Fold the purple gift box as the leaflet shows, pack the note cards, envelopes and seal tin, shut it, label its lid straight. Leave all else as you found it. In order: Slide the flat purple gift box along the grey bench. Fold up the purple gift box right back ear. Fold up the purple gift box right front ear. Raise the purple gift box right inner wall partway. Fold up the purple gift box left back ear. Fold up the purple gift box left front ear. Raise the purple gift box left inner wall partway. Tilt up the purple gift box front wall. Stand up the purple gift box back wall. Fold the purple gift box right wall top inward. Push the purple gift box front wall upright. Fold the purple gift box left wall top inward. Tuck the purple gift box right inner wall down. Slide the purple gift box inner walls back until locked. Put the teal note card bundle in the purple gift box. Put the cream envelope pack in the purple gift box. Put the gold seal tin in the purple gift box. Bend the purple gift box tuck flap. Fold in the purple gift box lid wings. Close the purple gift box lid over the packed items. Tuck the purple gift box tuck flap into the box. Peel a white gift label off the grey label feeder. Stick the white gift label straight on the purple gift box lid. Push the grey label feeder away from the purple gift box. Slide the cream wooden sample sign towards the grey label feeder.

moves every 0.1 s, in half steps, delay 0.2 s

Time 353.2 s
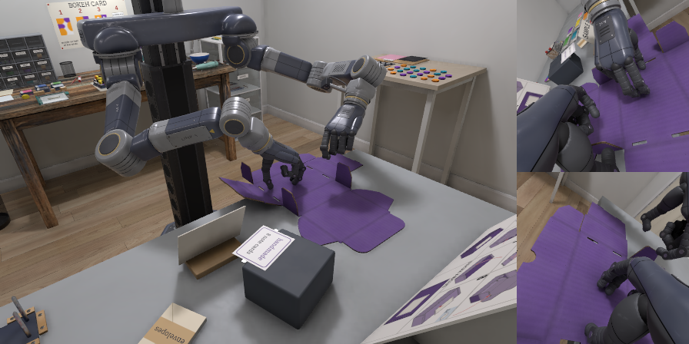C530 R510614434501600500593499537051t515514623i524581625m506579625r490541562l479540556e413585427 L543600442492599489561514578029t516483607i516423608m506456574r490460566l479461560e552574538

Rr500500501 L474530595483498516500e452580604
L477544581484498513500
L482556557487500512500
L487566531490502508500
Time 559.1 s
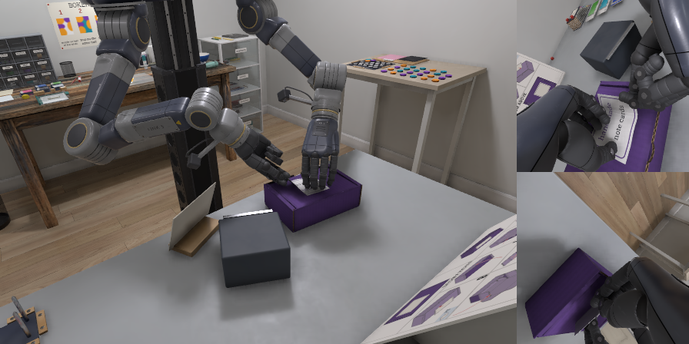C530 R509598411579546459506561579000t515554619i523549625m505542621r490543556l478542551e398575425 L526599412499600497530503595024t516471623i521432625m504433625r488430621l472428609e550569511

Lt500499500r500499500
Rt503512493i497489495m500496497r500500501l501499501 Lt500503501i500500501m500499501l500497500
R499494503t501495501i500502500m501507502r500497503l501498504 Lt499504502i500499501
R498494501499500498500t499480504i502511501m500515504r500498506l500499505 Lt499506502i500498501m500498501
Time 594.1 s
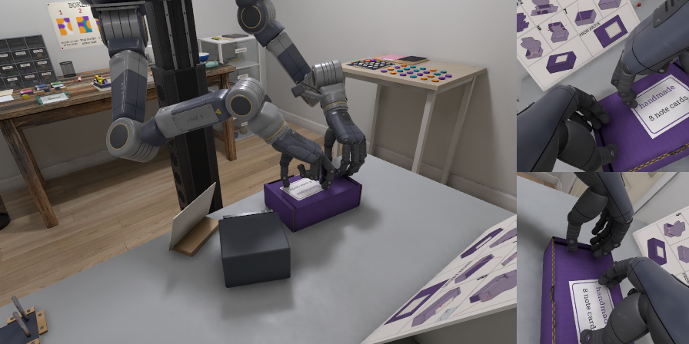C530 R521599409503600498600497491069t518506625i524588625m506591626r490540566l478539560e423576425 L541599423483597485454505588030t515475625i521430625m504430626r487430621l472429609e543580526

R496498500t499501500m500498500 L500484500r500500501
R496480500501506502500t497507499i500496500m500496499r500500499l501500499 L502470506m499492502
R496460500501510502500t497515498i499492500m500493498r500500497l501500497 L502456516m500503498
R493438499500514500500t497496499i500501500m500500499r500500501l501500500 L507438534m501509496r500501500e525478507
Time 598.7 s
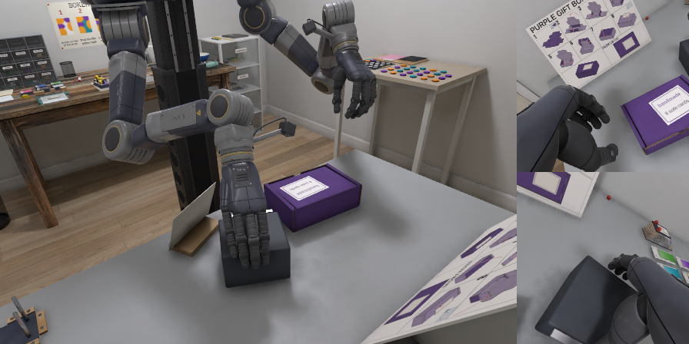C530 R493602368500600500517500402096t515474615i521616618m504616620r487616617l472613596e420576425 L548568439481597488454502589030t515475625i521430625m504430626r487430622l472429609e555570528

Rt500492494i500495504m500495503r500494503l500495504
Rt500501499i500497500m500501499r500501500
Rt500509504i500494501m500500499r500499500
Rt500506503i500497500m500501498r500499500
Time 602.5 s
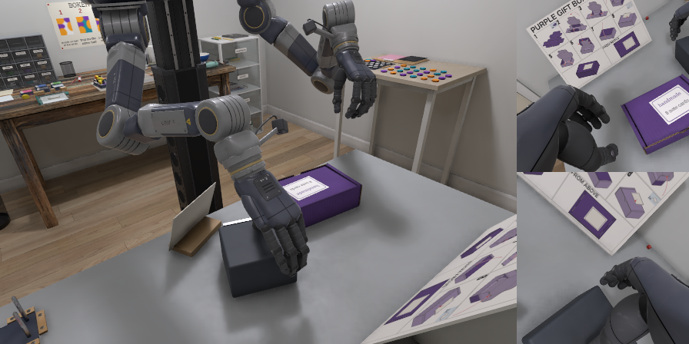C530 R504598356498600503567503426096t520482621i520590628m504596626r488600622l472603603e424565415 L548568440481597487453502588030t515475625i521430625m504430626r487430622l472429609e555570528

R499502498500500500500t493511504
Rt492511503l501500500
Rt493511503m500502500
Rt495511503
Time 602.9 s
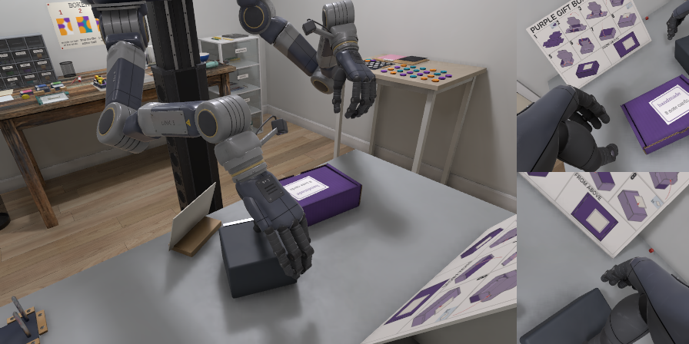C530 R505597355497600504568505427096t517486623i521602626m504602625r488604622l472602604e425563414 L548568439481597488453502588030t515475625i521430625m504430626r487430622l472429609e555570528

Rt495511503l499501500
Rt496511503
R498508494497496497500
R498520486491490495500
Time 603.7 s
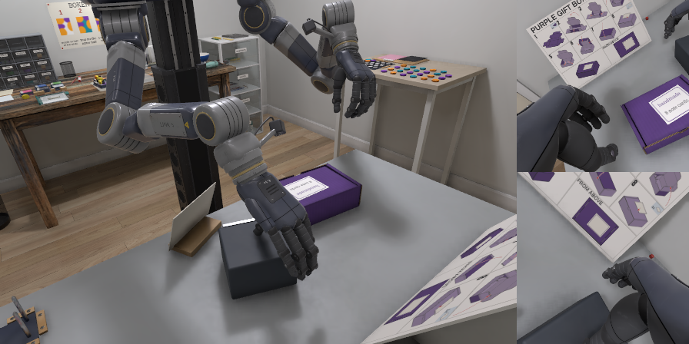C530 R506598354500600501574501433096t519481620i521603625m504604625r488604622l472603603e426563414 L548568440481597487453502588030t515475625i521430625m504430626r487430622l472429609e555570528

R497524486494494496500t489529508
R494526491494496496500t487534509
Rt486537509
R494528491t485540509
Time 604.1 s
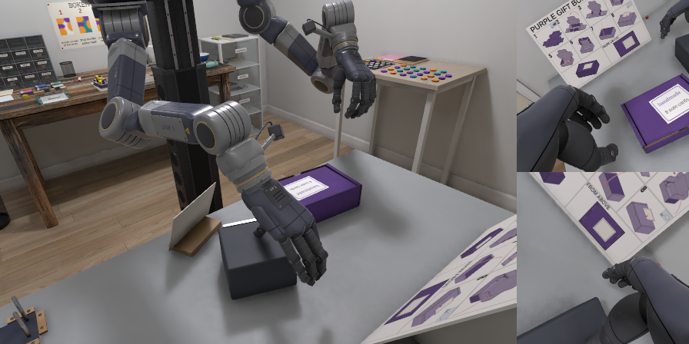C530 R508598352499600501579502438096t523476618i521603625m504604625r488604622l472603603e427561413 L548568440481597488454502589030t515475625i521430625m504430626r487430622l472429609e555569528

Rt484542508
Rt483544507
Rt483545507
Rt483546506
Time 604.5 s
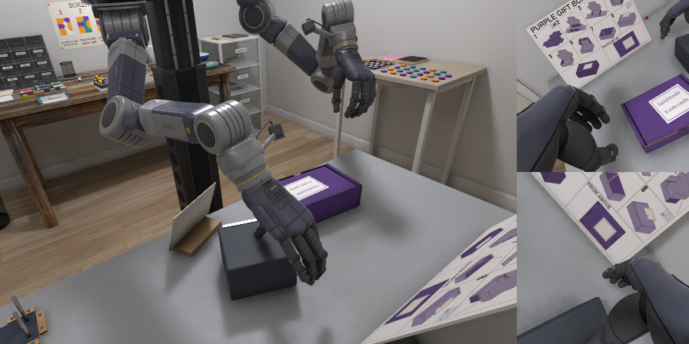C530 R508598352498600502578503438096t520478619i521603625m504604625r488604622l472603603e428560413 L548568440481597488454502589030t515475625i521430625m504430626r487430622l472429609e555569528

Rt483546505
Rt484546505 L500502489
Rt484546504 L498504486
L499504487
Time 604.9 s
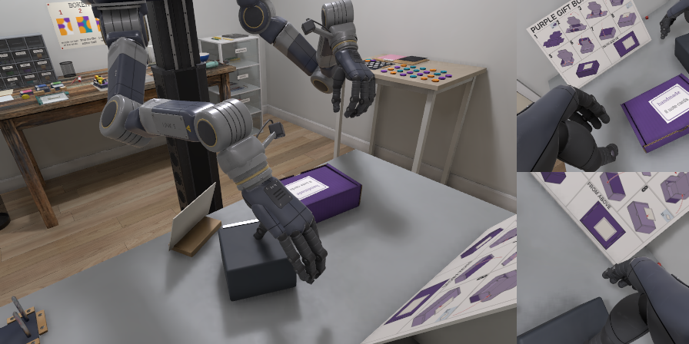C530 R507598353498600502578503438096t515482621i521603625m504604625r488604622l472603603e428560413 L548568440481597488454502589030t515475625i521430625m504430626r487430622l472429609e555569528

hold
Rt487545503
hold
Rt488543503
R494528485t489532501i500509496m500509497r500509496l501506496
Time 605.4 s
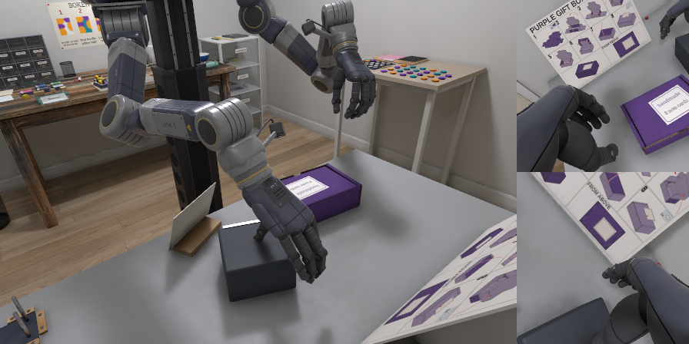C530 R507598353497600502578503438096t512485622i521603625m504604625r488604622l472603603e428560413 L547568439481597488454502589030t515475625i521430625m504430626r487430622l472429609e555569527

R495518487t489524500i500512494m500511496r500511495l500509494
R495508487t490520500i500509495l500507495
R494500491t493516500m500504498l500504497
R491494499494502491500t495507499i500499500m500499500r500499500l500500499
R484488509495514493500t499492498i500508495m500507495r500507495l500508494
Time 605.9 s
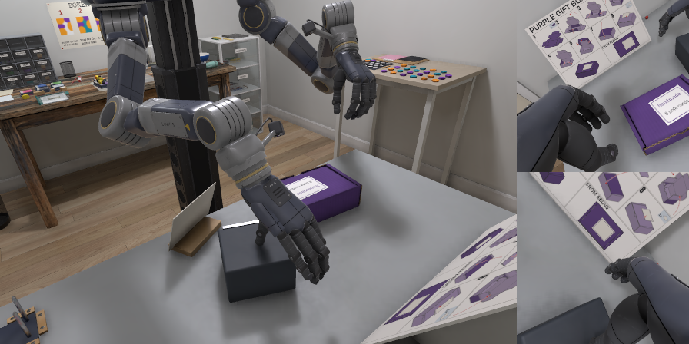C530 R507597352498600501578503438096t507495623i521613620m504613622r488614618l472610598e427560413 L548569439481597488454502589030t515475625i521430625m504430626r487430622l472429609e555569527

R477482518495526493500t503476491i500516488m500516488r500515488l499511490
R473480524498532494500t508467487i500516488l498512489
R471482525498532496500t508473486m500510491r500510492l498508491
R472484522499534498500t513484491e484514509
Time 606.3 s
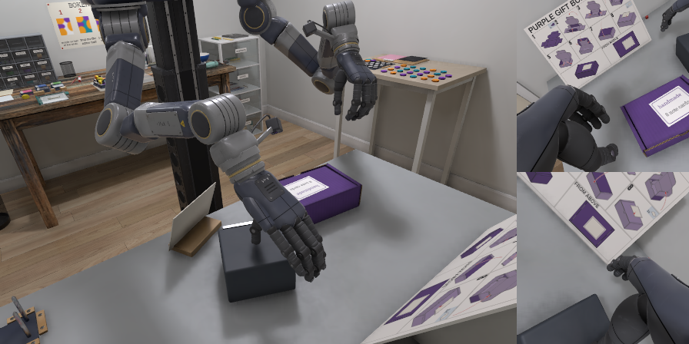C530 R504594353501600499569498428096t505486619i521624613m504624614r487624610l471619590e422566415 L548569438481597488454502589030t515475625i521430625m504430626r487430622l472429609e555569527

R474488521499534498500t506494496i500501499
R473486519499534498500t504497497
R473486524502534499500t499499497
R473484524502534499500
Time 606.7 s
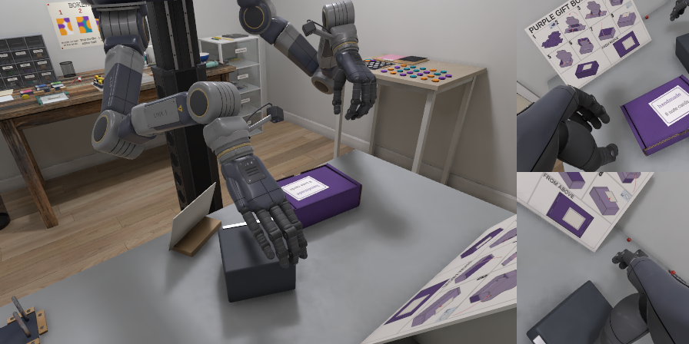C530 R499591357503600497551496414096t516465609i521630607m504630608r487631605l470623586e419569417 L548569438481597488453502589030t515475625i521430625m504430626r487430622l472429609e555569527

R478488520499526498500
R489494509500512500500
hold
R500500500500500500500
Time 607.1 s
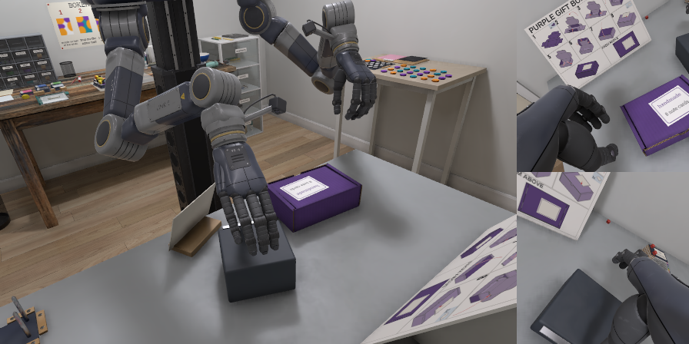C530 R493588362504600497529496404096t515464607i521630607m504630608r487631605l470623586e419571420 L548569438481597488454502589030t515475625i521430625m504430626r487430622l472429609e555569527

hold
hold
R490496508488492496500t500506506i500491507m500493507r500492507l502493508
R480492515477484490500t500512509i500487510m500488510r500487510l502489511
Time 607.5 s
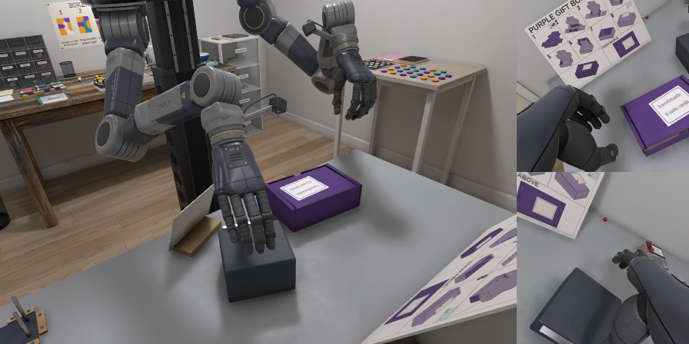C530 R493588362504600497527496404096t515464607i521630607m504630608r487631605l470623586e419571420 L548569438481597488454502589030t515475625i521430625m504430626r487430622l472429609e555569527

R476492516471480488500t500512509i500487510m500488510r500487510l501488511
R476490514471480488500t500509506i500488508m500487508r500487509l500488509
R477492513471480488500t500506504i500488508m500488508r500488507l500495503e452536552
R479492513471480488500i500490506m500489506r500494503l500495503
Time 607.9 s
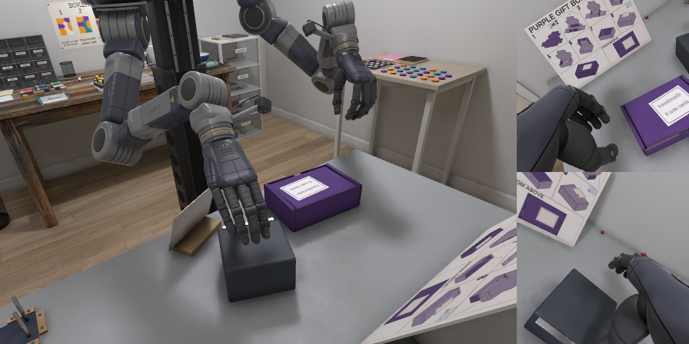C530 R490587363510598483536481409096t515473614i521619616m504620617r487620614l472613596e412578426 L548569438481597488454502589030t515475625i521430625m504430626r487430622l472429609e555569527

R479494513473480487500t500504502m500496503r500494503l500498502
R479498513473482487500t500505502m500497501
R483504511477486490500t500507504m499500500
R486512508482488492500t500502500i500496501m500496501
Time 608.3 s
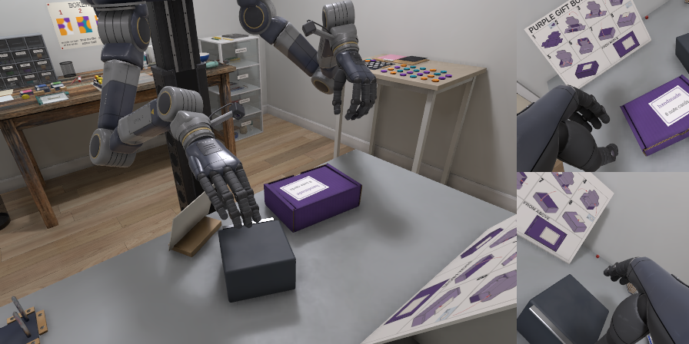C530 R486585365525590464547456424096t515481619i521606624m504608624r488609620l472605601e401588444 L548569438481597488454502589030t515475625i521430625m504430626r487430622l472429609e555569527

R491528504t500500501i499500500m500499501
R496542502t500504501i500499500
R500548500t500513504i500498501m500498500
R498544496t500503501i500502499m500500499
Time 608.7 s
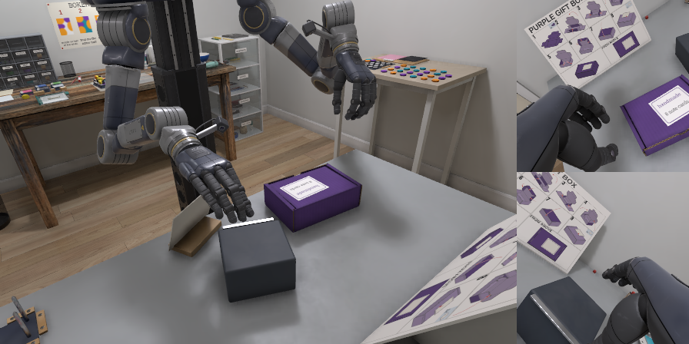C530 R483588366532584456550446432096t515484621i521602626m504606625r488607622l472605602e399591452 L548569438481597488454502589030t515475625i521430625m504430626r487430622l472429609e555569527

R499528492t500499500i500503499m500501500
R501510487m500502500
R504500483
R503500481
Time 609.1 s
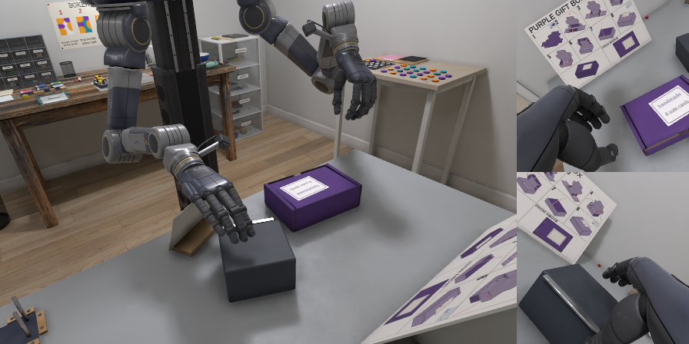C530 R484597365532584456550446432096t515489623i521605624m504606625r488607622l472605602e400592455 L548569438481597488454502589030t515475625i521430625m504430626r487430622l472429609e555569527

R504498483500498500500
R503498481
R505498476497498499500t499506502
R507498475499496498500t499509503
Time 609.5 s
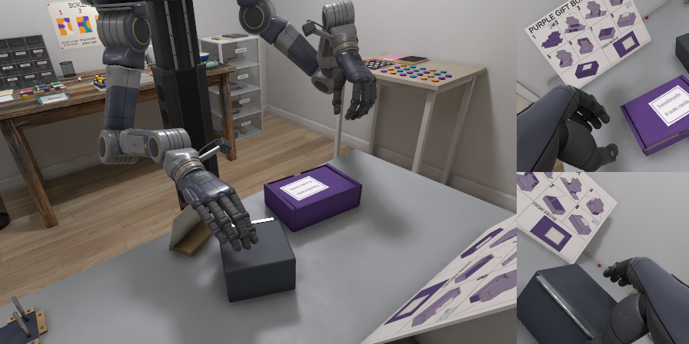C530 R485597361532584457550446432096t516483621i521606624m504607625r488607622l472605602e400591451 L548569438481597488454502589030t515475625i521430625m504430626r487430622l472429609e555569527

R509498475t498514505
R511500474497498499500t497517506
R511500474496498500500t497520507
R511500474496498500500t496525508
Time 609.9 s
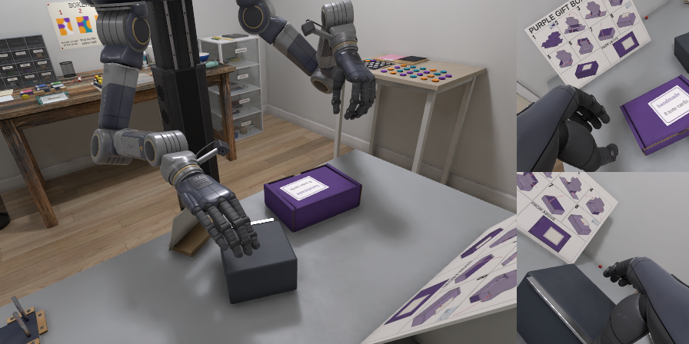C530 R485597358533585458552447433096t517476618i521606624m504607625r488607622l472605602e399589446 L547568439481597488454502589030t515475625i521430625m504430626r487430622l472429609e555569527

R511500474496498500500t497528509e497484471
R512500476t497531510
R512498482t498532509 L502500499
R511498491497500497500t499534509
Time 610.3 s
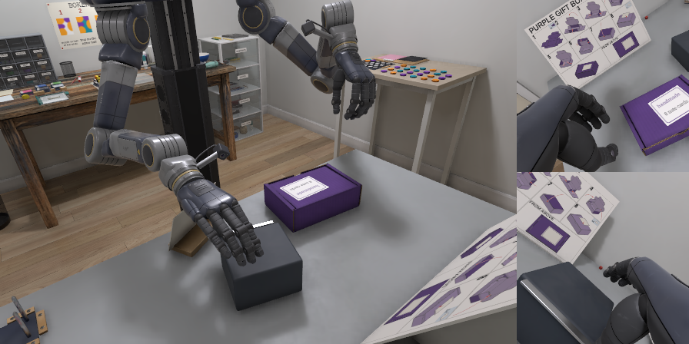C530 R486597353533585459554447434096t515476618i521606624m504607625r488607622l472605602e397585439 L547568439481598488454502589030t515475625i521430625m504430626r487430622l472429609e555569527

Rt502533508
Rt504531507
Rt506528506
R509492501t508524505
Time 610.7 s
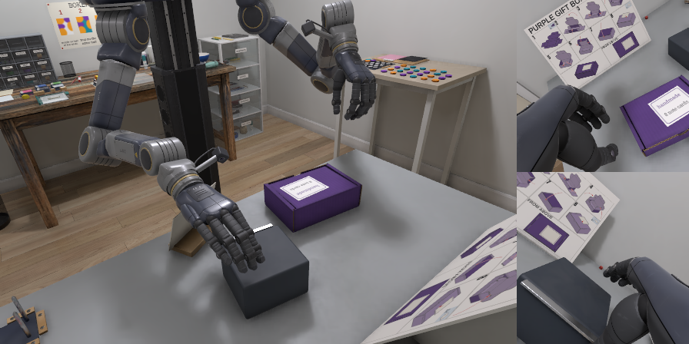C530 R486598351534585460554448434096t509487622i521606624m504607625r488607622l472605602e397584438 L547568438481598488454502589030t515475625i521430625m504430626r487430622l472429609e555569527

R502492506t509521504
R495492513t510518504
R489494520497500499500t508514503
R485496521t506508502
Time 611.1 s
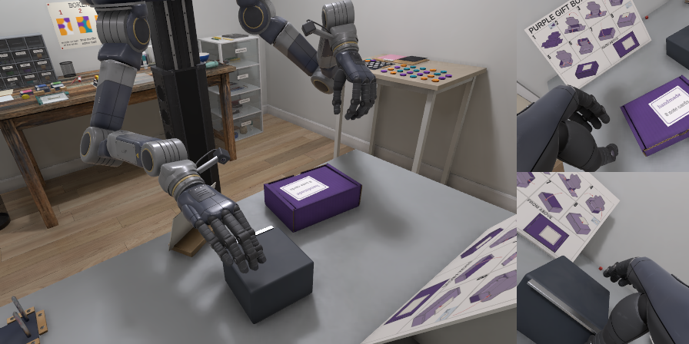C530 R486598352534585459553447435094t513498625i521606624m504607625r488607622l472605602e397585440 L548568438481598488453502588030t515475625i521430625m504430626r487430622l472429609e555569527

R488498518t503501500
R496498510t499488498
R504498505t496482496
R508498499t496484496
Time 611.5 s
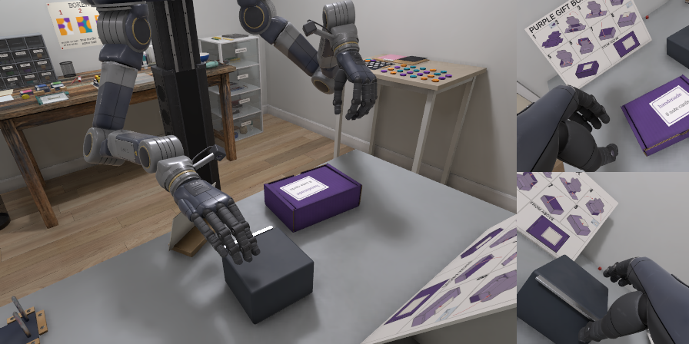C530 R484597355534584458553446435084t520507628i521606624m504607625r488607622l472605602e396587444 L548569438481597488453502588030t515475625i521430625m504430626r487430622l472429609e555569527

R510500494500498500500t497490497
R511498489500496500500
R513498488500496500500
R513498488500496500500
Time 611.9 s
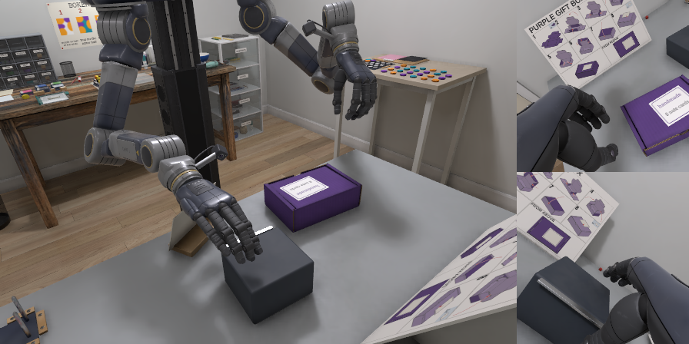C530 R486597354534584458554446436096t516489623i521606624m504607625r488607622l472605602e396586441 L548569438481597488453502589030t515475625i521430625m504430626r487430622l472429609e555569527

R514498488
R514498488500498500500
R515498490
R514498488499496498500
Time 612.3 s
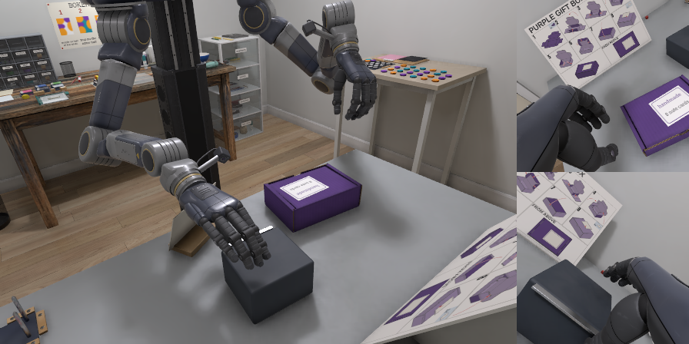C530 R489597351535584459556446437096t515488623i521606624m504607625r488607622l472605602e397584437 L548569438481597488454502589030t515475625i521430625m504430626r487430622l472429609e555569527

R516498485t500506502
R517498482497498499500t500510504
R520498481497498499500t499513504
R520496481497496499500t499515505
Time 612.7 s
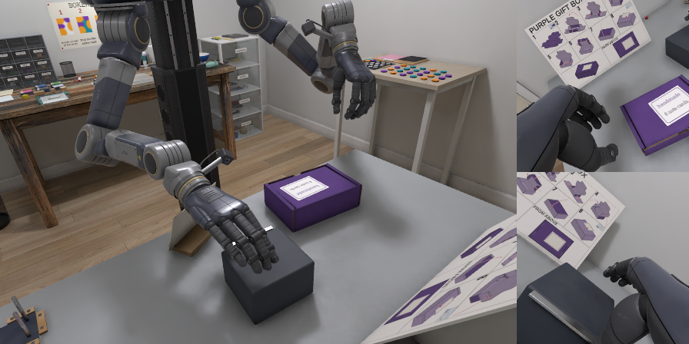C530 R492597349536584461557446438096t516479620i521606624m504607625r488607622l472605602e398581433 L547568439481597488454502589030t515475625i521430625m504430626r487430622l472429609e555569527

R520498481t501522508
R523500482499498498500t502523509
R522502485499498498500t502524508
R517502489497498499500t503526508
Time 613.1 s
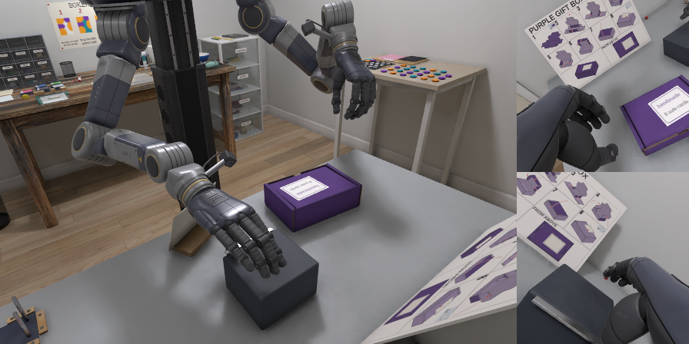C530 R494597346537584461558446439096t513476618i521606624m504607625r488607622l472605602e399579429 L547568438481598488454502589030t515475625i521430625m504430626r487430622l472429609e555569527

R506500498t503526507
R497496508t504527507
R492488516500500500500t504525506
R490474519503502503500
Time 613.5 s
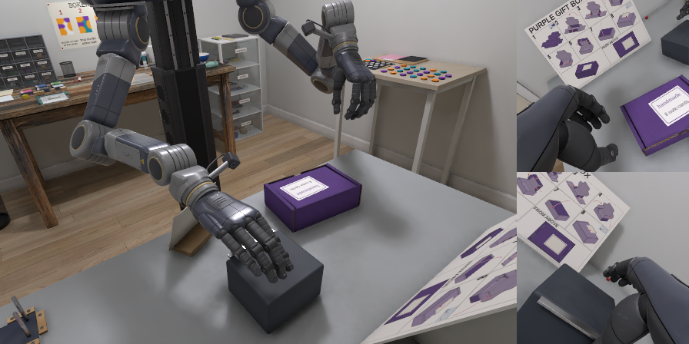C530 R496597345537585462559447439096t514487622i521606624m504607625r488607622l472605602e399578428 L548569438481598488454502589030t515475625i521430625m504430626r487430622l472429609e555569527

R492460512510504509500e497480477
R498446501518504517500t502510502
R504436494524504523500t501508501
R508434493525506524500t500507501
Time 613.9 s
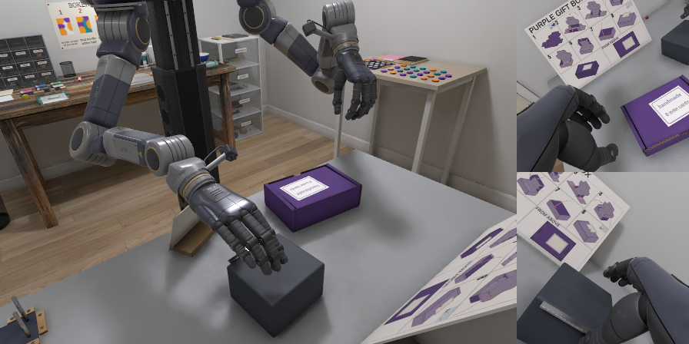C530 R493593348532589466561454435095t517497626i521606624m504607625r488606622l472605602e399574424 L548568438481597488453502588030t515475625i521430625m504430626r487430622l472429609e555569527

R505450496521506520500t498488497
R500474500t498484496
Rt498485497
R497498503
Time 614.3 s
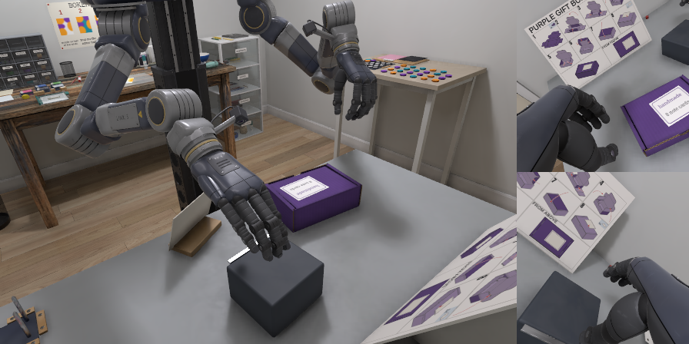C530 R494582347517596480564473428089t517503626i521606624m504607625r488606622l472604602e403563414 L548569438481597488453502588030t515475625i521430625m504430626r487430622l472429609e555569527

hold
R493500509502496504500t500514501i500493501m500491500r500492500l501495503
R484498524506492509500t500517501i500490501m500488500r500488500l501492504
R475496534509490511500t500515501i500491501m500488500r500488500
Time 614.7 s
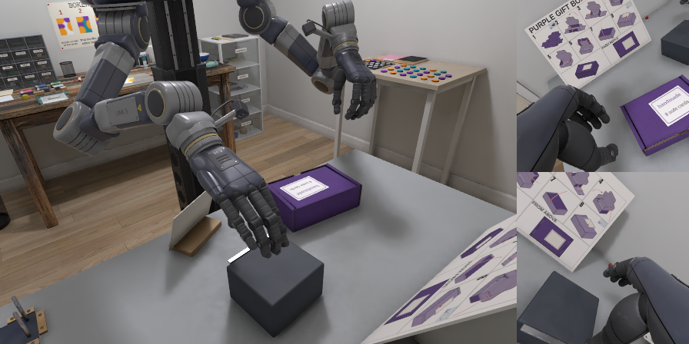C530 R494581347517597481563474427096t515488623i521606624m504607625r488606622l472604602e403562413 L548568438481597488453502589030t515475625i521430625m504430626r487430622l472429609e555569527

R472498537510490513500t500512500i500488500m500488500r500489500l500492504
R472498537512490514500t500513500i500488500m500488500r500488500l500494503
R474498537512490514500t500512500i500488500m500488500r500488500l500489503e486484493
R474498537510488513500t500505500i500488500m500488500r500488500l500490502e484484493
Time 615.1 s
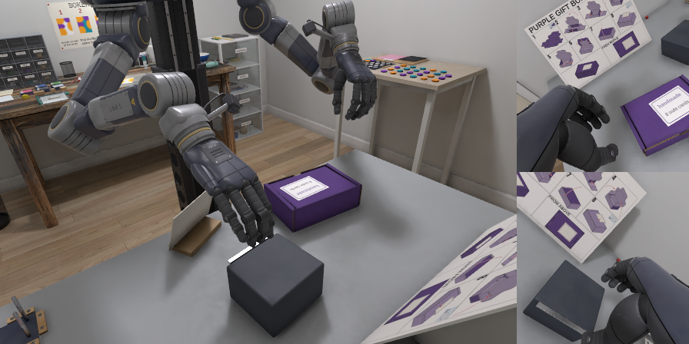C530 R489581353510599487570484430073t515506624i521594625m504593625r488593622l473596606e400561413 L548569438481597488454502589030t515475625i521430625m504430626r487430622l472429609e555569527

R474498537510488513500t500503500i500495500m500495500r500495500l500488500
R472498537512490513500i500495500m500495500r500496500
R474498537512490513500i500499500m500499500r500498500
R474498537512490513500t500510498i500494499m500497499
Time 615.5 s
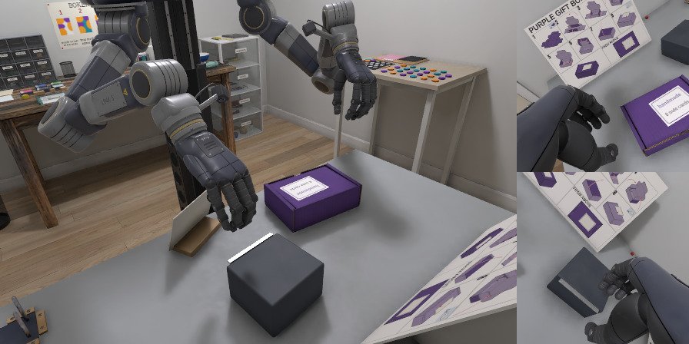C530 R483581361500600495577497436048t515516625i521579625m504579625r488579622l473582611e397559412 L548569438481597488454502589030t515475625i521430625m504430626r487430622l472429609e555569527

R473498535510490513500t500503500i500498500m500499500l500501500
R474498537510488513500t501511498i500493499m500496499
R475498538512488514500t500495501i500501501m500500501
R474498537512490514500e493484494
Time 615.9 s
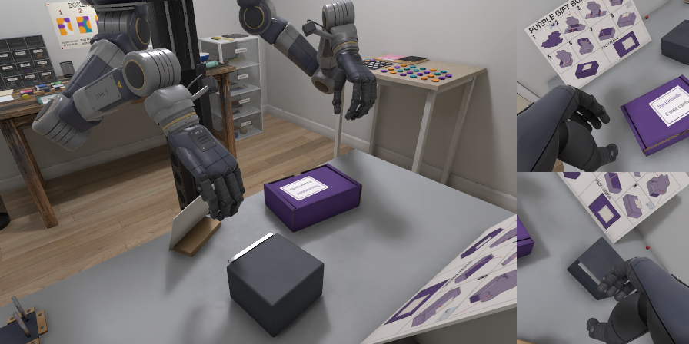C530 R476581370489599504581511443039t515522624i521575625m504576625r488577622l473579609e394557412 L548569438481597488454502589030t515475625i521430625m504430626r487430622l472429609e555569527

R474498537510490513500
R472500537510490513500
R473500539512490513500
R480498530508492510500
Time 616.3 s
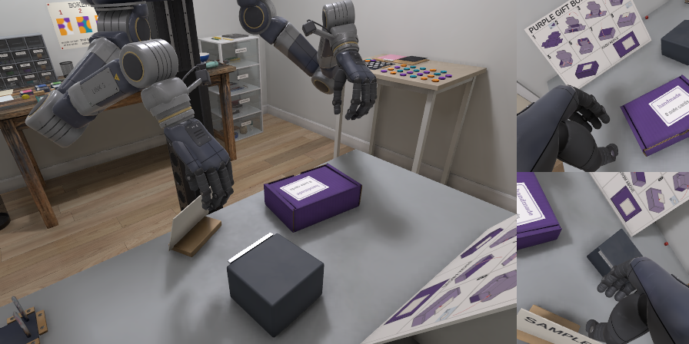C530 R471581377480597510584522450043t515518624i521575626m504576626r488577622l473579609e393555412 L548569438481597488454502589030t515475625i521430625m504430626r487430622l472429609e555569527

R491498515504496505500
hold
hold
hold
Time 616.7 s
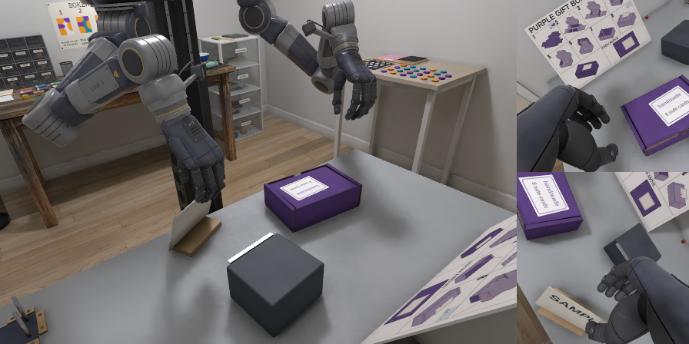C530 R466581383472595514585531457043t515518625i521576626m504576626r488577622l473579609e392555412 L548569438481597488454502589030t515475625i521430625m504430626r487430622l472429609e555569527

hold
R495516504t500505500i500494500m500494500r500495500l500495500
R490532506t500510500i500489500m500490500r500490500l500490500
R486536508t500512500i500488500m500487500r500488500l500488500
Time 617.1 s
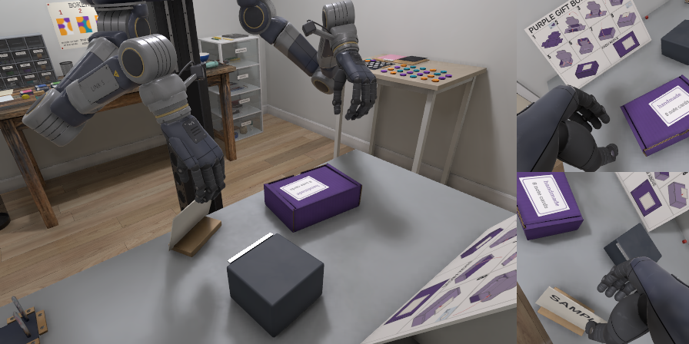C530 R466582383472595514585531457042t515518625i521575626m504575626r488576622l473578609e391556412 L548569438481597488454502589030t515475625i521430625m504430626r487430622l472429609e555569527

R488532507t500510500m500494500r500494500l500495500
R490526506t500504500m500495500r500495500l500495500
R492520507t500501499i500497499m500498499r500497500e492506507
R494518507t500507498i500495499m500496499
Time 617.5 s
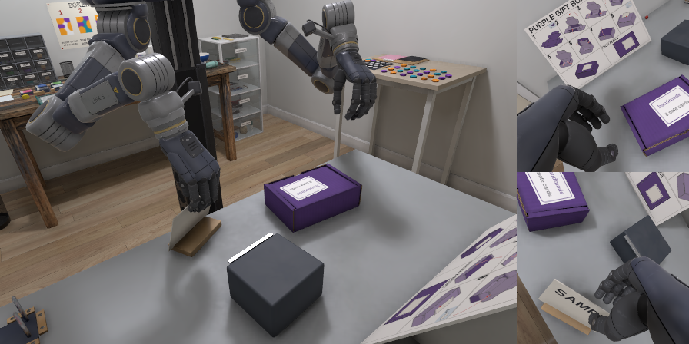C530 R464589384473595514585531456019t515530625i521563626m504564626r488566622l472568609e389559415 L548569438481597488454502589030t515475625i521430625m504430626r487430622l472429609e555569527

R493516505t500504500i500494500m500495500r500496500l500496500
R495514504r500494500l500495500
R497508503t500501501i500495500m500495500l500495500
Rt500503501i500494500m500494500r500494500l500495500
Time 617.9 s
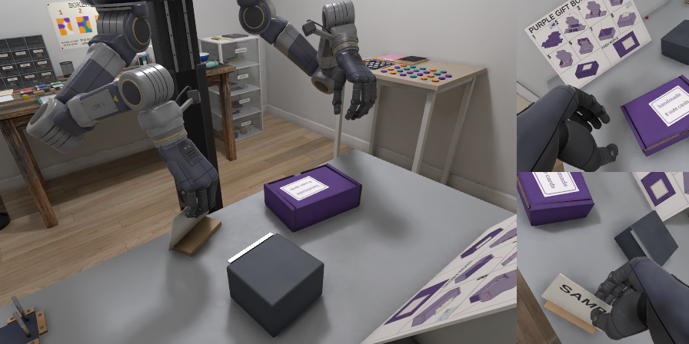C530 R462594385473595514585531457009t515534624i521558626m504559626r488561622l472563609e387562418 L548569438481597488454502589030t515475625i521430625m504430626r487430622l472429609e555569527

Rt500504500i500494500m500494500r500494500l500495500
Rt500505500m500495500r500494500l500495500
Rt500506499m500496499l500495500
Rt500502500i500496499m500499500r500496499l501495500
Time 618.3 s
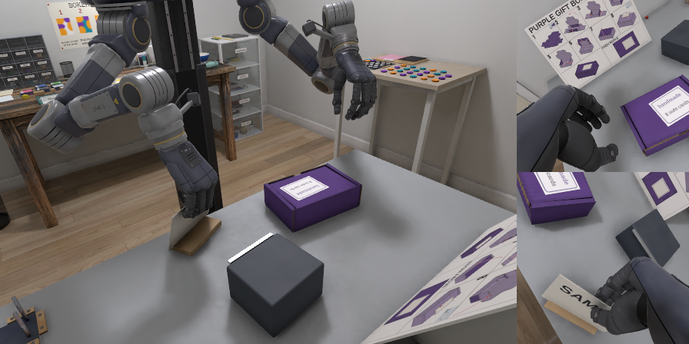C530 R462594385473595514585531457000t515537625i521552626m504553626r488553622l472557609e387562418 L548569438481597488454502589030t515475625i521430625m504430626r487430622l472429609e555569527

Rt500508497i500493498m500498499r500495499l501494500
Rt501515494i499489496m500496498
Rt502521491i499487495m500495497r500498499
Rr501498499
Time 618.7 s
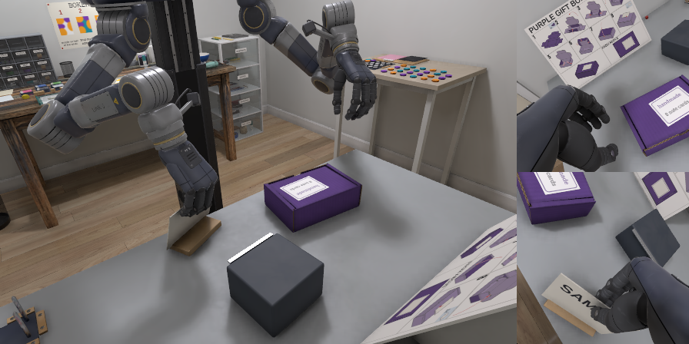C530 R462594385473595514585531457000t515539625i521551626m504551625r487549622l473550609e387562418 L548569438481597488454502589030t515475625i521430625m504430626r487430622l472429609e555569527

Rt502520492i499486495m501495498r501497499
Rr501498499
hold
Rt500521492m500496498r500497499
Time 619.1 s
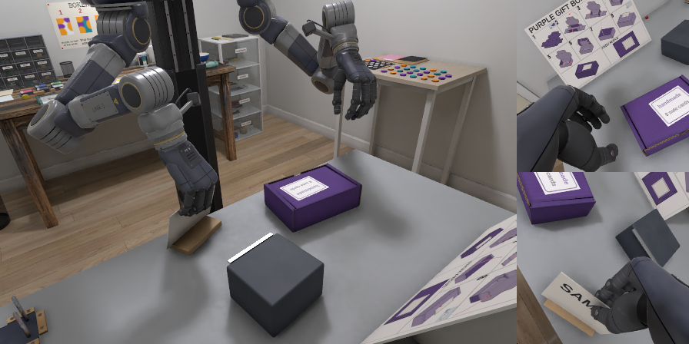C530 R462594385473595514585531457000t517539624i524550626m504550625r488549622l473549609e387562418 L548569438481597488454502589030t515475625i521430625m504430626r487430622l472429609e555569527

R498496501
R498494501
R499492503
R499492503
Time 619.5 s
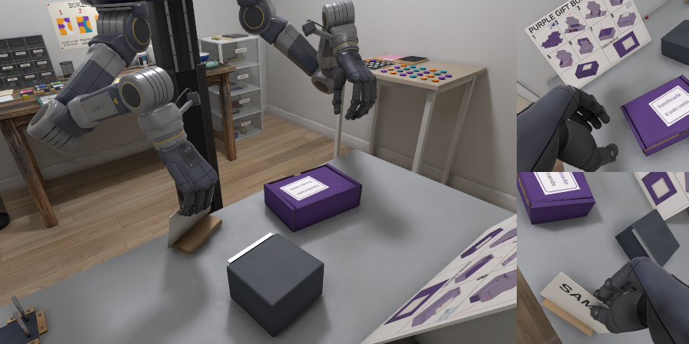C530 R462594385473595514585531457000t517539625i525550626m504550625r487549622l473549609e387562418 L548569438481597488454502589030t515475625i521430625m504430626r487430622l472429609e555569527

hold
Ri495487494r501496498
hold
hold
